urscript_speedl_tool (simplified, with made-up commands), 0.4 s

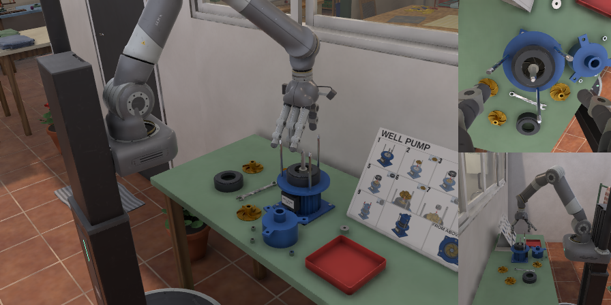R 180 613 1303, 0 100 0, -56 0 -83, 123, tips 0 -74 176, 30 124 158, 0 72 178, -30 125 157. Camera 891, -4 45 89, 100 8 0

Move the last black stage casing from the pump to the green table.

speedl(in_tool([-0.001, -0.002, 0.108, 0.00, 0.00, 0.00]), a=5)
rq_move(48)
set_thumb([0.000, 0.000, 0.000])
set_index([0.000, 0.000, 0.000])
set_middle([0.000, 0.000, 0.000])
set_ring([0.000, 0.000, 0.000])
